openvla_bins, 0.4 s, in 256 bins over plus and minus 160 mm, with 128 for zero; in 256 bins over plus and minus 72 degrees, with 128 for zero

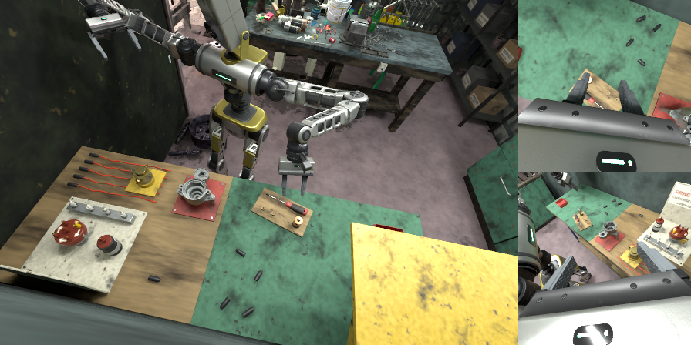R -491 -434 858, 50 86 12, -74 50 -45, 110. L 119 66 829, -2 91 42, -100 -3 2, 52. Base. Camera 996, 9 -55 -83

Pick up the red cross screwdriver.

128 128 128 128 128 128 255 161 138 161 128 115 102 121 128 128 128
